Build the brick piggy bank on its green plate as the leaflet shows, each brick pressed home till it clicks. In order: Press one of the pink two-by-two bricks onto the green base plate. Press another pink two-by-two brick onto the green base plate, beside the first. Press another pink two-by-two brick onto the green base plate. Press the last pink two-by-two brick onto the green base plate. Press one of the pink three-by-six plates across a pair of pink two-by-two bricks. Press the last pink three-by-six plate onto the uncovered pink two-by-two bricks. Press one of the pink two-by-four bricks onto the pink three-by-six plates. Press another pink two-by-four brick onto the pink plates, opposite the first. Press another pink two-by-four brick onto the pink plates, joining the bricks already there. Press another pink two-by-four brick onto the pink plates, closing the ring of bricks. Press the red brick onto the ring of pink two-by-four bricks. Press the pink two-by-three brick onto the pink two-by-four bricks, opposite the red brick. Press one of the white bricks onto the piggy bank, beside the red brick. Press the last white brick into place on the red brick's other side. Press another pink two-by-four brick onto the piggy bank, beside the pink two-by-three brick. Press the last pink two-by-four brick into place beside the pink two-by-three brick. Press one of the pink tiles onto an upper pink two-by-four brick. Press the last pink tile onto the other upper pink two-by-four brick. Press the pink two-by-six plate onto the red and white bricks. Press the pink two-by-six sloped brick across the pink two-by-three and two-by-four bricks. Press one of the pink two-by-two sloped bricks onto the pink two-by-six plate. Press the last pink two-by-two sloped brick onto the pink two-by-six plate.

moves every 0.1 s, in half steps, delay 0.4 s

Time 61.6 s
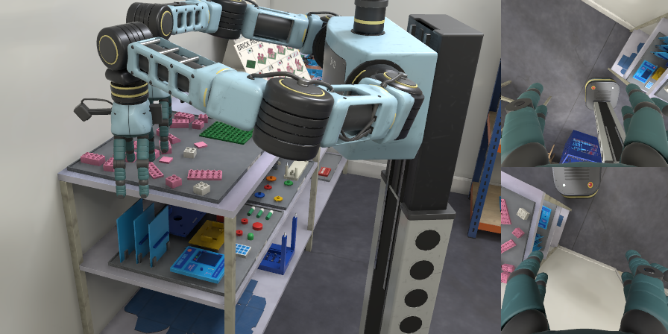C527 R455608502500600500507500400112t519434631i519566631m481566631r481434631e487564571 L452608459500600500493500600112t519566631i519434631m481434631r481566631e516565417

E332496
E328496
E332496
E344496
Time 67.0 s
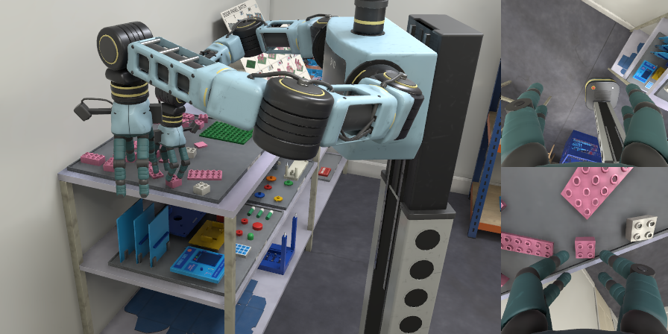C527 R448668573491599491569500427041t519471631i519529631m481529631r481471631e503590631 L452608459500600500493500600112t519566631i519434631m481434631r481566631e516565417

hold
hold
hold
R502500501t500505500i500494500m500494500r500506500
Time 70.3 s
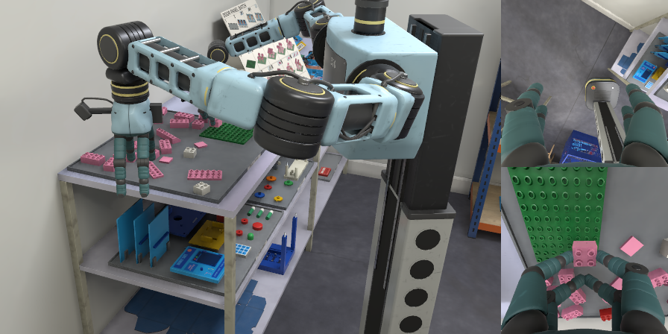C527 R471665663488599504464499407025t519480630i519521631m481505625r481495625e548580654 L452608460500600500493500600112t519566631i519434631m481434631r481566631e516565418

R503506497
hold
hold
hold
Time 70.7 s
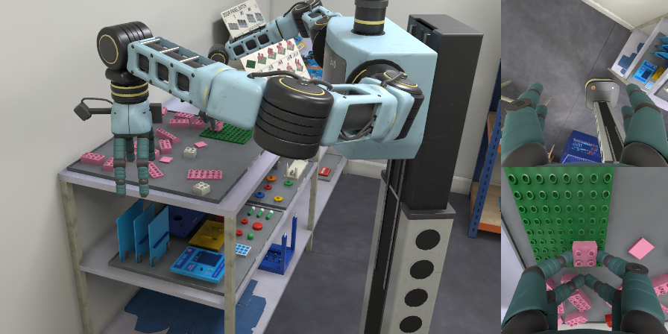C527 R471668664489599504462500407025t519480630i519521631m481505625r481495625e546581654 L452608459500600500493500600112t519566631i519434631m481434631r481566631e516565418

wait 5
R503496497
hold
hold
R501498498
hold
hold
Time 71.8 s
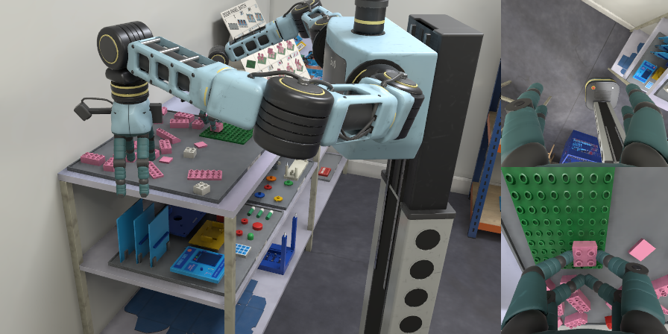C527 R471669664489599504462500407025t519480630i519521631m481505625r481495625e546581654 L452608459500600500493500600112t519566631i519434631m481434631r481566631e516565418

hold
Rt500522491i500463480
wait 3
R501500496499500502500
R500502494497500503500
R500504494
R501504496
R503506497
R501508498
R503508500
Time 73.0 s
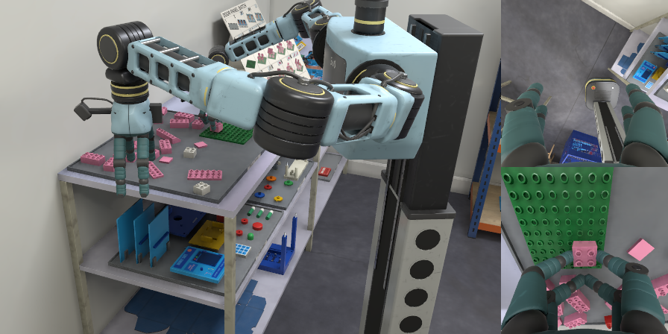C527 R471669663488599503462499407025t519480630i519521631m481505625r481495625e546581654 L452608459500600500493500600112t519566631i519434631m481434631r481566631e516565418

R501506498
R503508500
R501514498
R501520498
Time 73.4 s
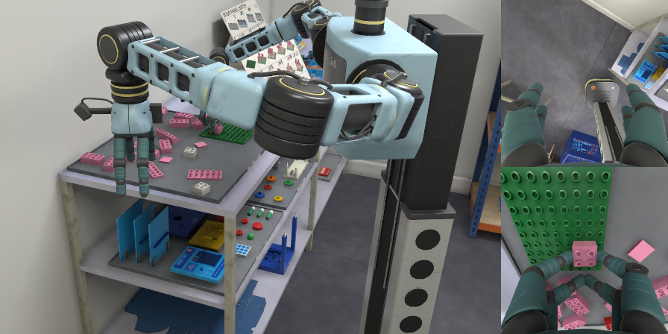C527 R471670663488599503462498407025t519480630i519521631m481505625r481495625e546581654 L452608459500600500493500600112t519566631i519434631m481434631r481566631e516565418

R501524498
hold
Ri500465482
hold
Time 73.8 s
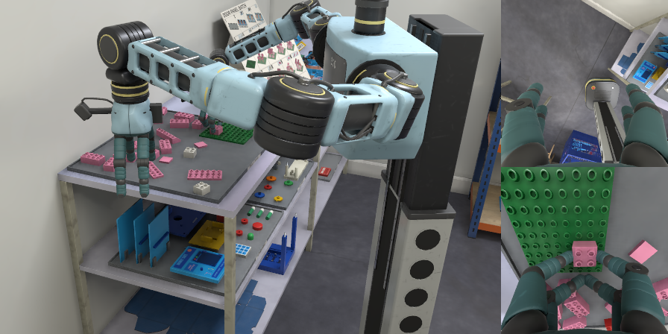C527 R471672663488599503462498407025t519480630i519521631m481505625r481495625e545581653 L453608459500600500493500600112t519566631i519434631m481434631r481566631e516565418

hold
R501508498t500512496i500481493m500491496r500509496
R501500498t500499500i500499500m500501500r500501500
R501498498t500498500i500502500m500502500r500498500
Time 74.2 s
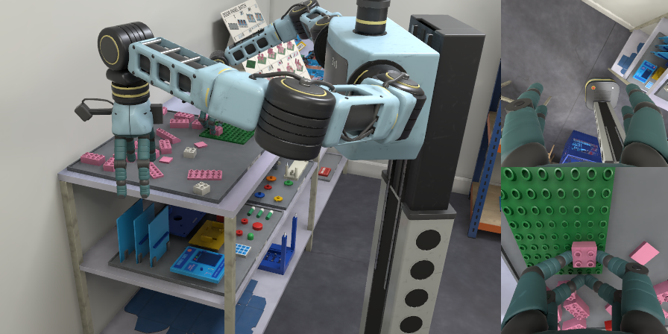C527 R471672663488599503462498407025t518480630i519520630m481505625r481495625e544582653 L453608459500600500493500600112t519566631i519434631m481434631r481566631e516565418

R501496498t500496500i500504500m500504500r500496500
R501482498t500493500i500508500m500513502r500486502
R499466502502500504500t500492501i500508500m500516504r500483504
R488452514505498512500t500496501i500505500m500516504r500484504
R474450531510496522500t500500501i500501500m500511503r500489503
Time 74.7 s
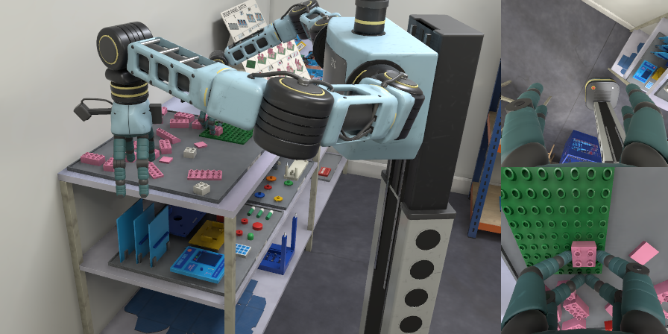C527 R471672663488599503462498407029t518477630i519522631m481508626r481493626e544582653 L452609459500600500493500600112t519566631i519434631m481434631r481566631e516565418

R450462552516494537500m500507502r500493502
R436476569520492548500t500501500m500505501
R438492568520492548500r500497501
R451502555516494540500
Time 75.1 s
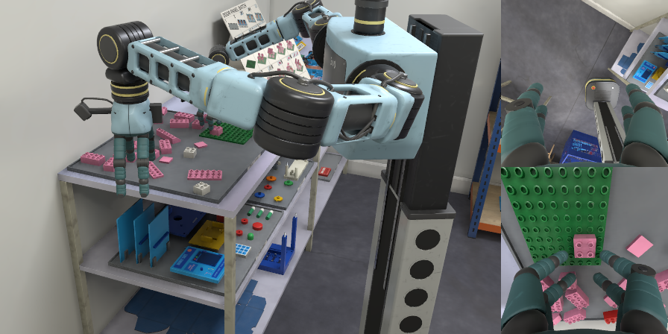C527 R469667664484599505463498407043t518470631i519529631m481523629r481477629e547580654 L452608459500600500493500600112t519566631i519434631m481434631r481566631e516565418

R470508532512496526500
R487510515
hold
R500502500500500503500
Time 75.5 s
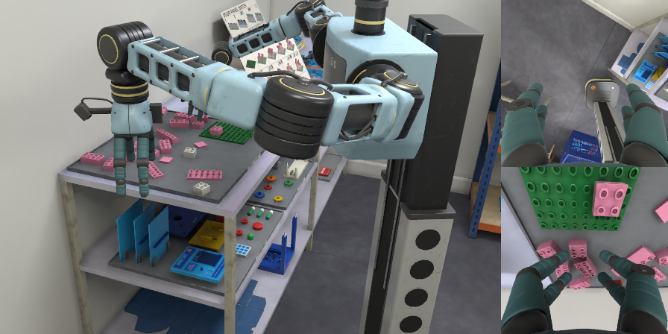C527 R459663675460591513467499406041t518471631i519529631m481528631r481472631e548580654 L452608459500600500493500600112t519566631i519434631m481434631r481566631e516565418

hold
hold
hold
hold
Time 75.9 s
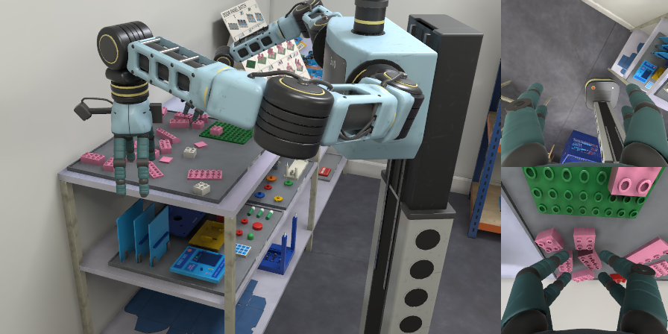C527 R455665679453587516468500405041t518471631i519529631m481529631r481472631e547580654 L452608459500600500493500600112t519566631i519434631m481434631r481566631e516565418

hold
R503514497
R501528498500498500500
R501538498
R503534500
R503520497
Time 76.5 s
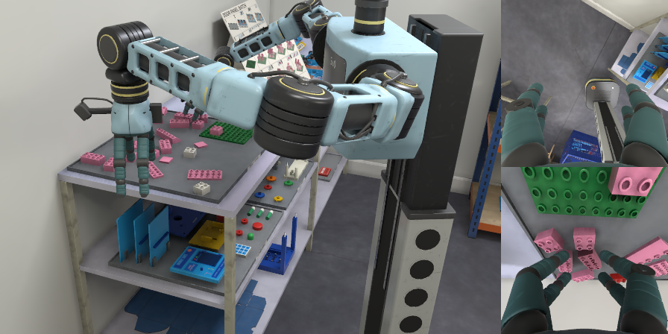C527 R455665679452587516468500405041t518471631i519529631m481529631r481472631e547580654 L452608459500600500493500600112t519566631i519434631m481434631r481566631e516565418

hold
hold
hold
hold
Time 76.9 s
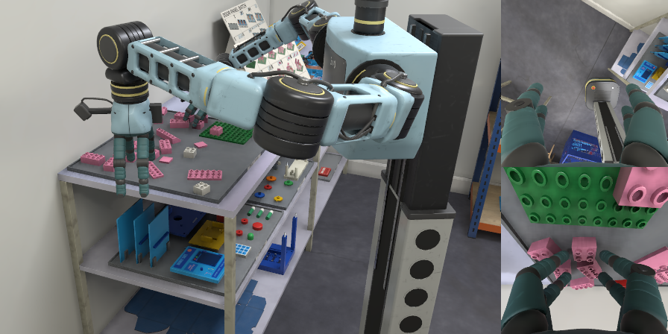C527 R455671679452587515469499405041t518471631i519529631m481529631r481472631e544582653 L452608460500600500493500600112t519566631i519434631m481434631r481566631e516565418

R500500500t500506500i500495500m500495500r500506500
Rt500512500i500489500m500489500r500512500
R500500500503500500500t500512500i500489500m500489500
Rt500503499i500496499m500496499r500505498
Rt500509496i500484494m500486495r500514494
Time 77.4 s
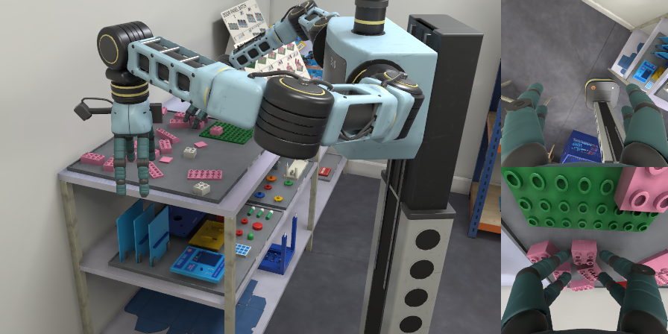C527 R455672679452587515469500405041t518471631i519529631m481529631r481472631e544582653 L452608459500600500493500600112t519566631i519434631m481434631r481566631e516565418

R504496498t500517492i500471487m500476488r500525487
R517480499500502500500t500522490i500466483m500472485r500528484
R535458496t500521491i500467484m500481489r500519489
R568436494499506502500t500523491i500465483m500483491r500517491
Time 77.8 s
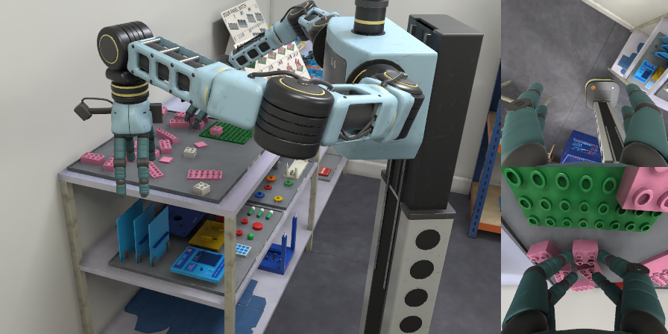C527 R455672679452587516469501405028t518479631i519523631m481519630r481482631e544582653 L452608459500600500493500600112t519566631i519434631m481434631r481566631e516565418

R596426492499510502500t500522491
R606440492500510500500i500464482
R596466492500510500500e587468487
R568498494
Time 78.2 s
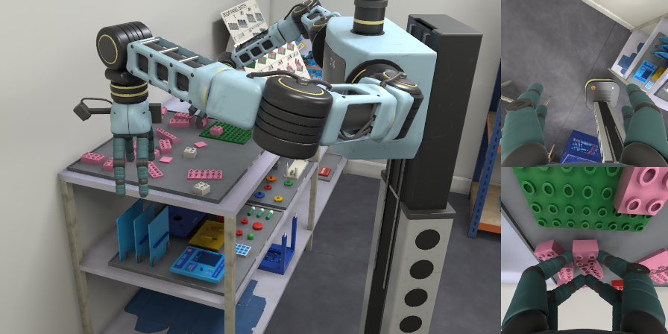C527 R458668679453587517468501405025t518481630i519522630m481506625r481496624e547581654 L452608460500600500493500600112t519566631i519434631m481434631r481566631e516565418

R538520495
R515534497
R506538500498500499500
R504530498
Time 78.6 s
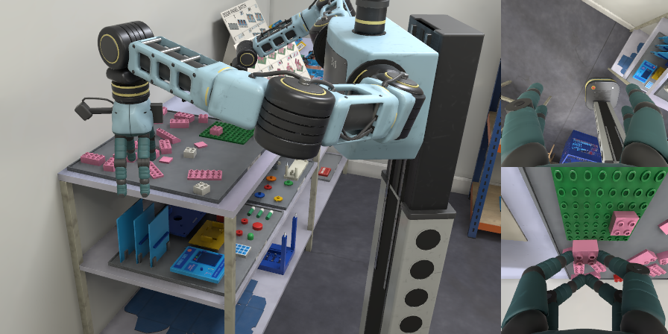C527 R475659678453586520463501407025t518481630i519522630m481506626r481496626e564573653 L453608459500600500493500600112t519566631i519434631m481434631r481566631e516565418

R504520498
R504510498
hold
hold
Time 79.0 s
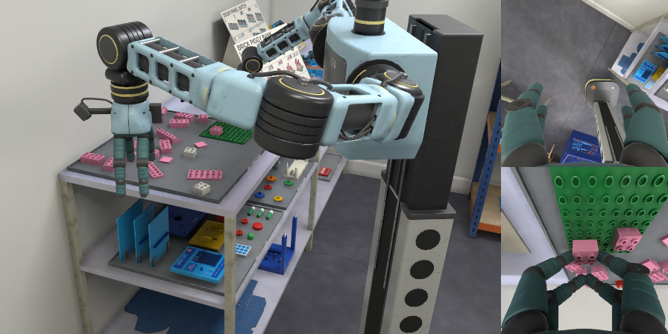C527 R478665678454586519462500408025t518481630i519522630m481506626r481496626e565573652 L452608460500600500493500600112t519566631i519434631m481434631r481566631e516565418

hold
hold
hold
hold
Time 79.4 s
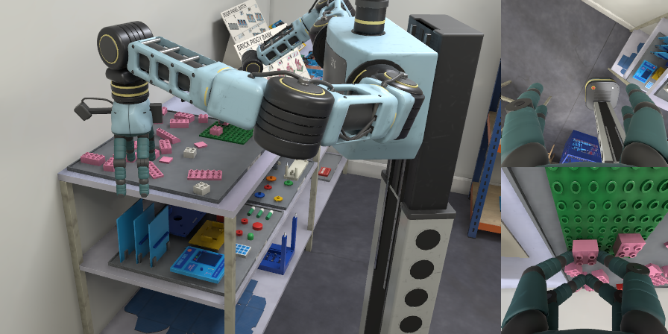C527 R478667678454587519462500408025t518481630i519522630m481506626r481496626e564574653 L452608459500600500493500600112t519566631i519434631m481434631r481566631e516565418

R500500500499500502500
R500502500496498502500
R500504500
R500504500
R501506498
R501506498
R501506498
R501506498
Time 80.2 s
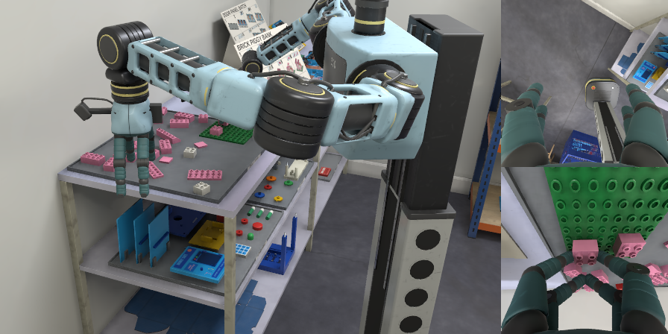C527 R478668678453587517463498407025t518481630i519522630m481506626r481496626e563574653 L452608459500600500493500600112t519566631i519434631m481434631r481566631e516565418

R503510500
R504514498
R504518498502500501500
R503524500
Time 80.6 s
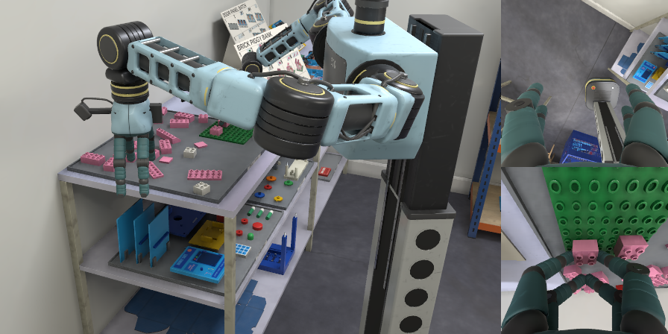C527 R478669678453587517463498407025t518481630i519522630m481506626r481496626e562574653 L452608459500600500493500600112t519566631i519434631m481434631r481566631e516565418

R503524500
hold
hold
hold
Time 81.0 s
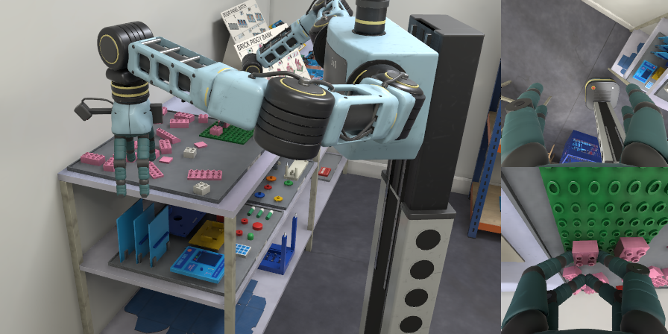C527 R478670678452586518463498407025t518481630i519522630m481506626r481496626e561575653 L453608459500600500493500600112t519566631i519434631m481434631r481566631e516565418

hold
R500508500
R501498498
R501492498
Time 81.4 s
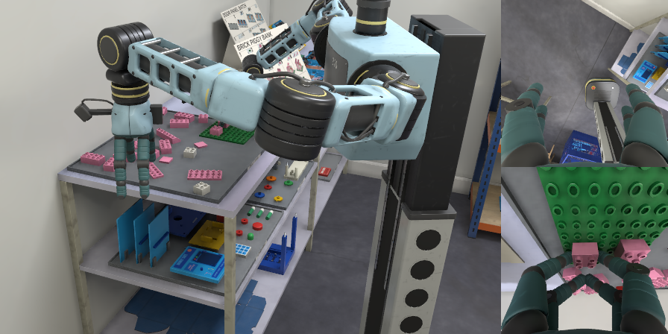C527 R478671678452586518463498407025t518480630i519521630m481506626r481496626e561575653 L453609459500600500493500600112t519566631i519434631m481434631r481566631e516565418

R501490498500500503500
R501490498
hold
hold
hold
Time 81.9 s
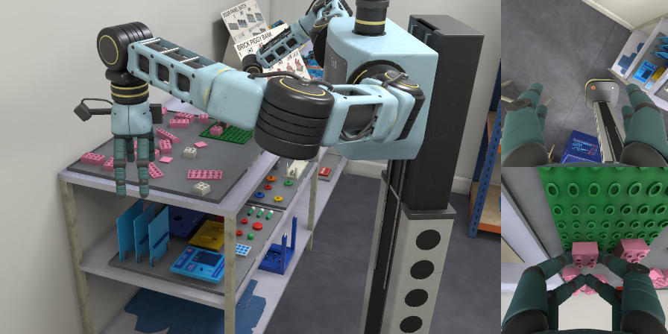C527 R478670678453587517463498407025t518481630i519522630m481506626r481496626e562575653 L452609459500600500493500600112t519566631i519434631m481434631r481566631e516565418

hold
hold
hold
R504500501502500501500
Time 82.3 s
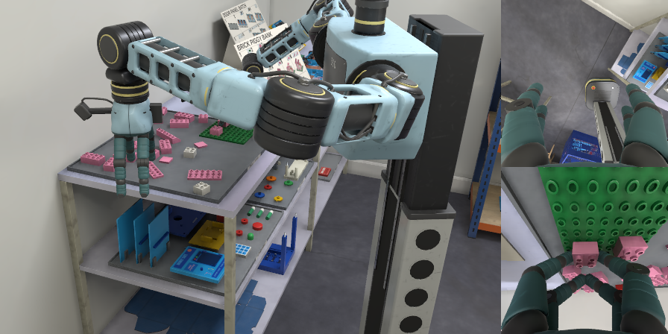C527 R478669677452586518463498407025t518481630i519522630m481506626r481496626e562574653 L452608459500600500493500600112t519566631i519434631m481434631r481566631e516565418

R506500502
hold
R506496500502500501500
R504498498
R503502497
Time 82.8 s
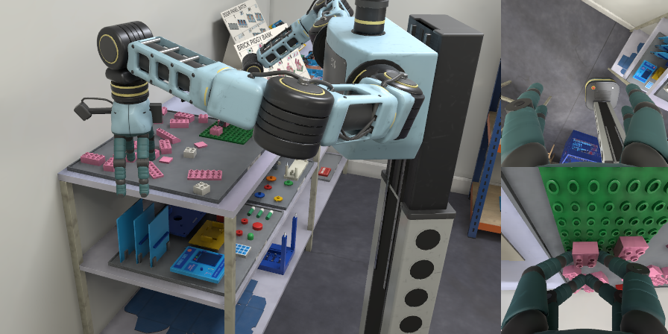C527 R478669678452586518463498407025t518481630i519522630m481506626r481496626e562574653 L452608459500600500493500600112t519566631i519434631m481434631r481566631e516565418

R501504498
R501506498
R501510498
R501514498
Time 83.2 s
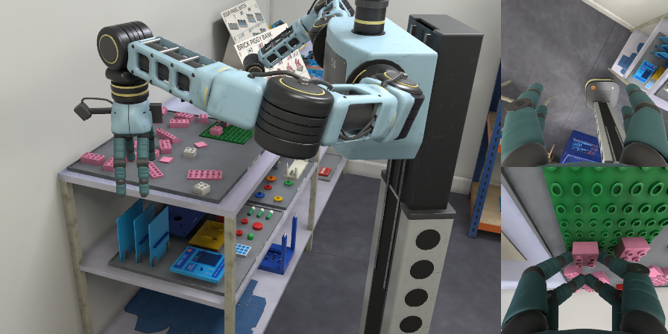C527 R478669678451585519463499407025t518481630i519522630m481506626r481496626e563574653 L452608459500600500493500600112t519566631i519434631m481434631r481566631e516565418

R501520498
R501524498
R500522500i501465483
hold
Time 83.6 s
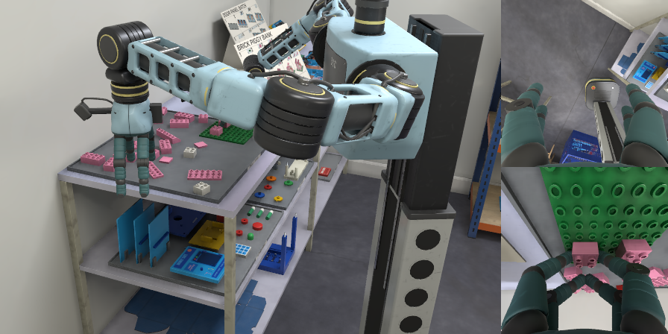C527 R478670678451585519463499407025t518480630i519521630m481506626r481496626e562574653 L453608459500600500493500600112t519566631i519434631m481434631r481566631e516565418

hold
hold
R502508501t501512496i500481493m500491495r500509495
R503498500500500500500t501500500i500501500m500499500r500500499
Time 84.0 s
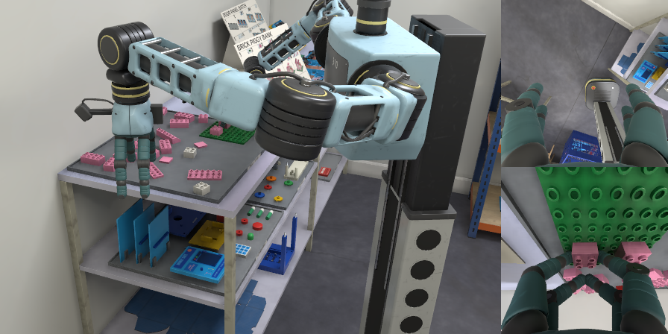C527 R478671678451585519463499407025t518480630i519521630m481506626r481496626e561575653 L453608459500600500493500600112t519566631i519434631m481434631r481566631e516565418

R501490498502500504500t500498500i500502500m500502500r500498500
R503486497503500505500t500496500i500504500m500504500r500496500
R503484497t500494500i500505500m500511502r500488502
Rt500493501i500505501m500513504r500485504
Rt500498501i500503500m500513504r500485504
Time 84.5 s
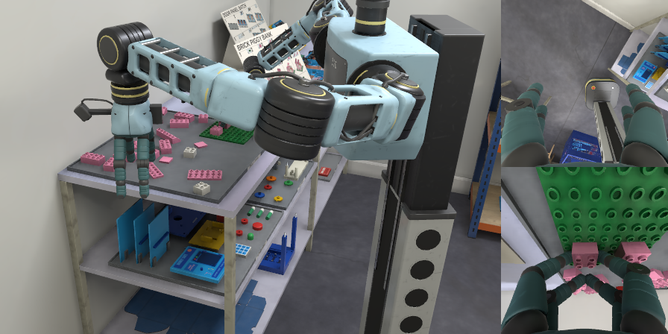C527 R478671678451585519463499407028t518479630i519523630m481508626r481494626e562574653 L452609459500600500492500600112t519566631i519434631m481434631r481566631e516565418

Ri500499500m500510503r500489503
Ri500498500r500493502
Rm500504501
Rt501500500
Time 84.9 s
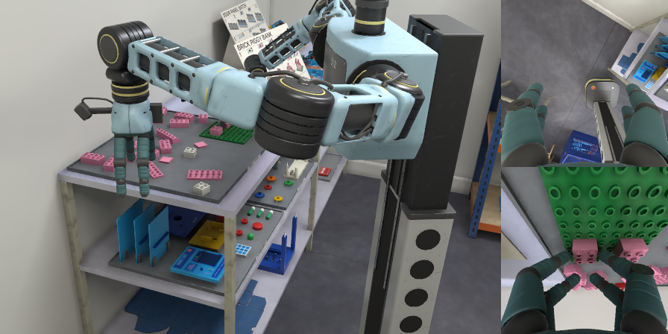C527 R478669677450584520463500407039t518473630i519528631m481517629r481483628e564574653 L453608459500600500493500600112t519566631i519434631m481434631r481566631e516565418

Rt501510500i500489500m500496500r500504500
Ri500490500
Rt500505500i500495500m500495500
Rt500499499i500502499m500495500r500504500
Ri500501499m500495500r500504500
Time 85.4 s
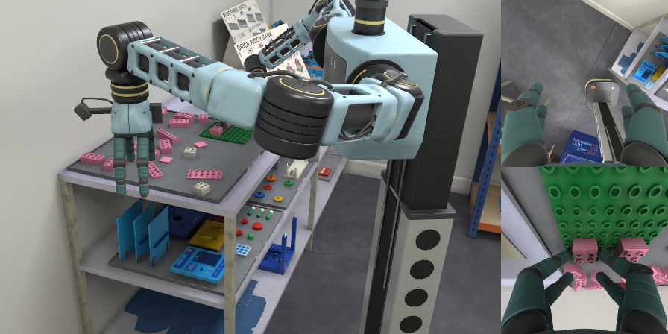C527 R478669677449584520463500407036t518474631i519526631m481525631r481475631e564574653 L452608460500600500493500600112t519566631i519434631m481434631r481566631e516565418

Rr500504500
Rt500501500i500498500m500499500r500501500
Rt500510498i500485496m500488496r500512496
Rt500519493i500472489m500476488r500524489
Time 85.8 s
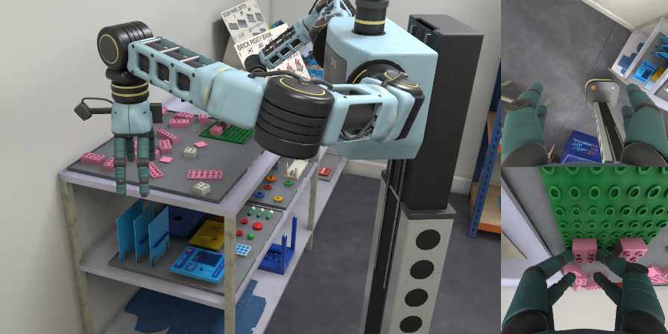C527 R479669677449584520463500407029t519478632i519523632m481520631r481479631e564574653 L452608459500600500493500600112t519566631i519434631m481434631r481566631e516565418

Rt500523490i500465483m500469482r500530483
Rm500478486r500522487
Rt500523490i500464482m500480488r500520488
Rr500519489
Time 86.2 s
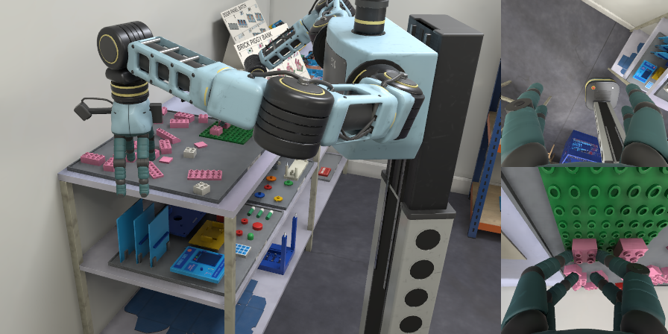C527 R478669677449584520463500407027t519479631i519522631m481513630r481486629e564574653 L452608459500600500493500600112t519566631i519434631m481434631r481566631e516565418

hold
R501502498
R501508498
R501514498
R501518498
R501520498
hold
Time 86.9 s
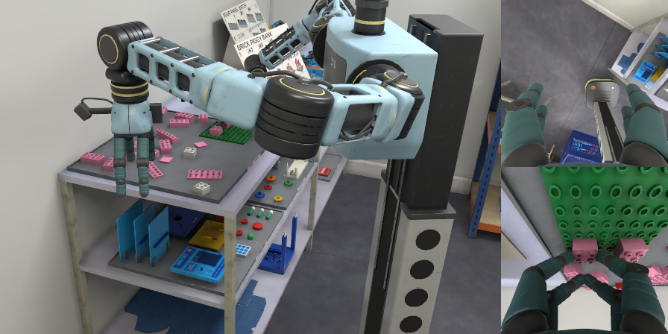C527 R478669677449584520463499407025t519480630i519521631m481504626r481494626e563574653 L452608459500600500493500600112t519566631i519434631m481434631r481566631e516565418

hold
R503516500
hold
hold
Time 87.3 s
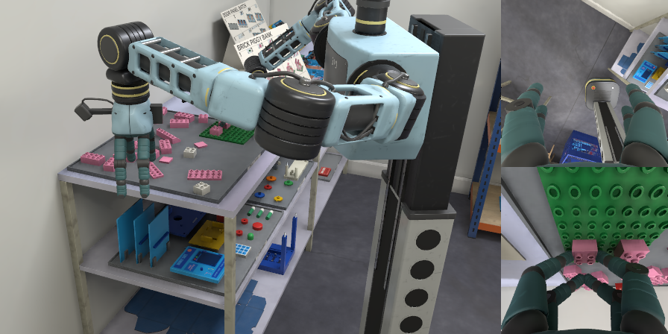C527 R478670677449584520463500407025t518480630i519521631m481504626r481494626e563574653 L453608459500600500493500600112t519566631i519434631m481434631r481566631e516565418

R503506500t500512496i500481493m500490495r500510495e506506500
R503498500t500501500i500501500m500499500r500499500
Rt500498500i500502500m500502500r500498500
R504496498t500496500i500504500m500504500r500496500
R514482493498498499500t500491500i500508500m500516502r500487502
R533466486498498493500t500490500i500509500m500518503r500484503
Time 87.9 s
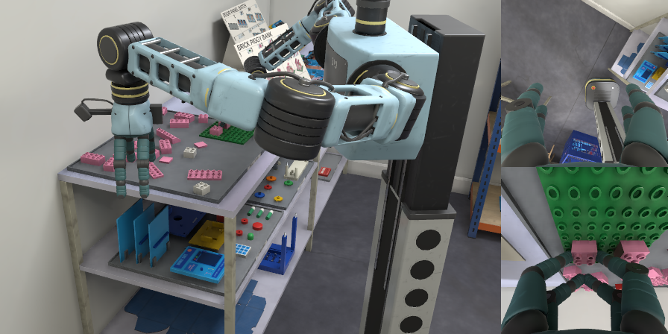C527 R478670677450584520463500407026t518479630i519521631m481505627r481494627e563575653 L453609459500600500493500600112t519566631i519434631m481434631r481566631e516565418

R567456473494498482500t500496500i500504500m500517503r500484503
R597458459491496474500m500511502r500489502e568456476
R622472449487496466500t500502501m500507502
R630488445484494463500r500496501
